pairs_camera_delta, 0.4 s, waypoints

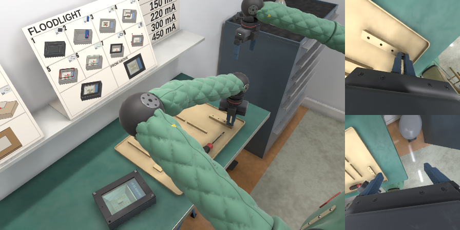R 326 -287 1230, 2 74 68, 75 -46 48, 110. L 255 32 1186, 1 74 67, 93 24 -28, 8. Camera 863, -2 -74 -68

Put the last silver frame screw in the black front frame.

R: position x=+0 y=+0 z=+0 rotation rx=+0.1 ry=+0.0 rz=+0.0 | L: position x=-23 y=-17 z=-46 rotation rx=+0.1 ry=-8.0 rz=-7.3 grip=-1
